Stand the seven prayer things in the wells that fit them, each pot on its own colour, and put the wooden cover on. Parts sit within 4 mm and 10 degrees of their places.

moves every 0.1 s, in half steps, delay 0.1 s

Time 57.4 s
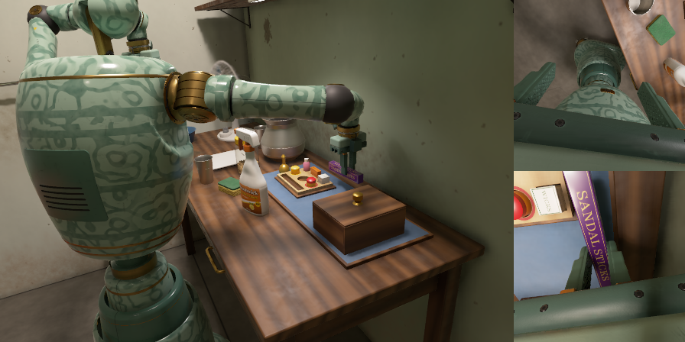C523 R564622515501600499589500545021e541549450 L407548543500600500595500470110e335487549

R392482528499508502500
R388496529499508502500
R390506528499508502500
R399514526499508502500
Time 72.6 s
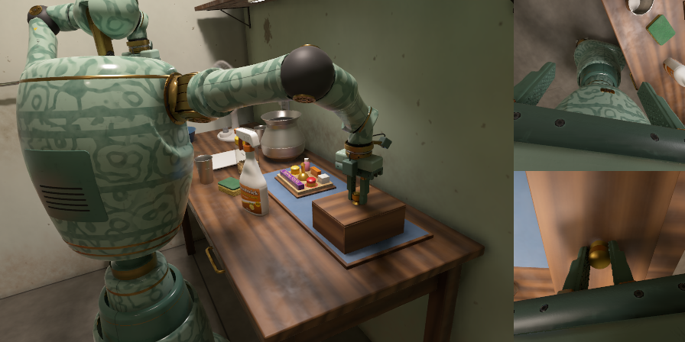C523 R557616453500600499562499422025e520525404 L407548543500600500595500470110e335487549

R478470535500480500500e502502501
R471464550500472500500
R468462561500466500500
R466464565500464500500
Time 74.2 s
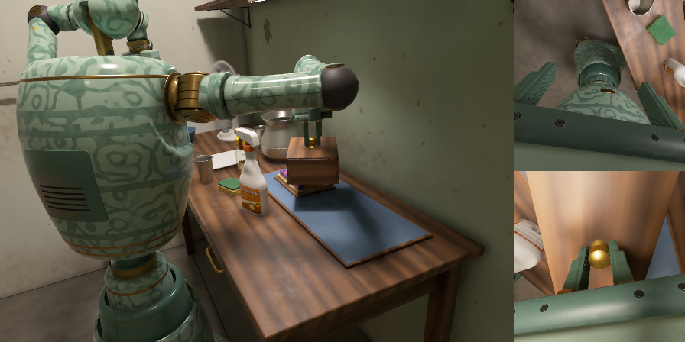C523 R536594505500600499600500510025e539537434 L407548543500600500595500470110e335487549

R485482573500462500500
R487484572502462501500e508526574
R488488570503464499500e503518577
R489492561501468498500
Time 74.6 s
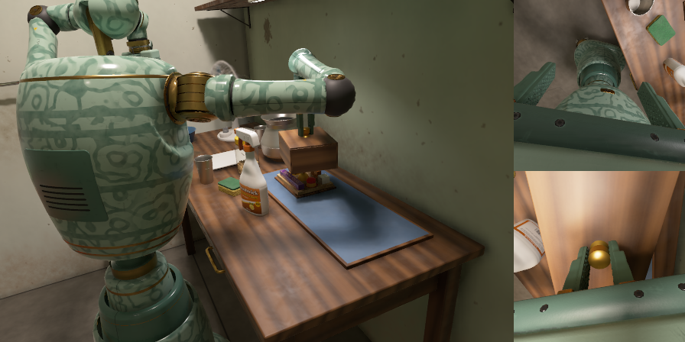C523 R533590521500600498593501537025e542545451 L407548543500600500595500470110e335487549

R492498552500474500500
R495508541502480501500
R498516527502486501500
R498518512500492500500
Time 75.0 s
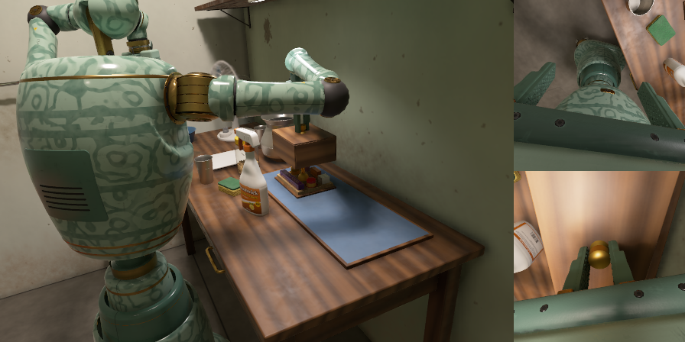C523 R532591533500600499583500555025e541549463 L407548543500600500595500470110e335487549

R499514504
R498508499
hold
hold
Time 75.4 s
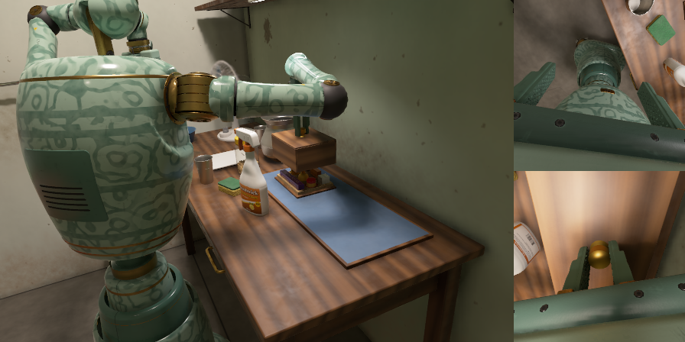C523 R532594534500600499581501558025e541550465 L407548543500600500595500470110e335487549

hold
R501506498
R500518500
R498536499
R498550499
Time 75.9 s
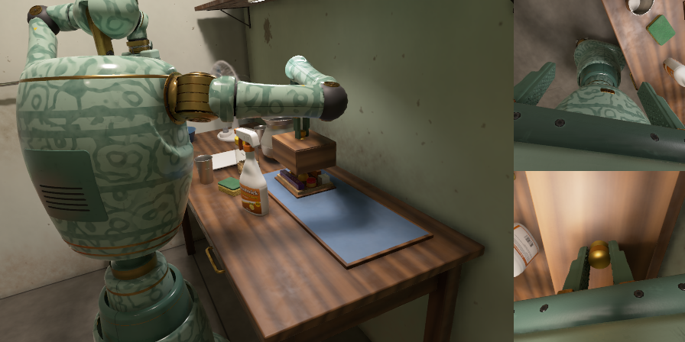C523 R532597534500600499581500558025e541551465 L407548543500600500595500470110e335487549

R498554499
R500546500
R499534497
R499522497
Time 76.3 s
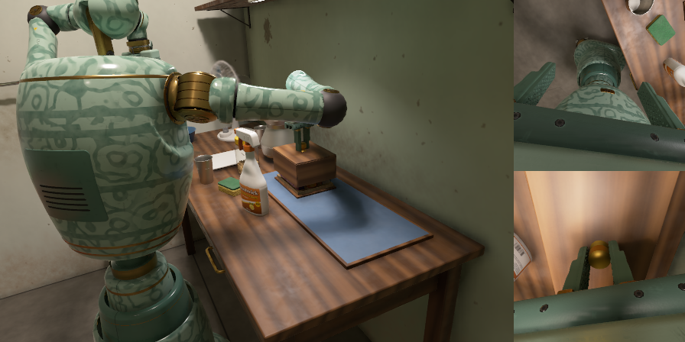C523 R532608535500600499581501558025e540555464 L407548543500600500595500470110e335487549

R498514499
R498514499
R500514500
R501514498
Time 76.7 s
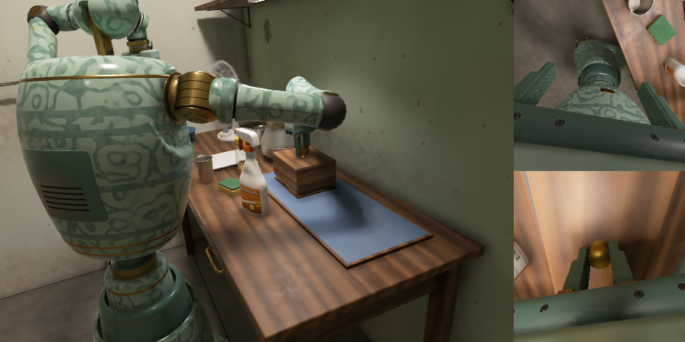C523 R532613534500600499581501558025e540557464 L407548543500600500595500470110e335487549

R501512498
R499508497
hold
hold
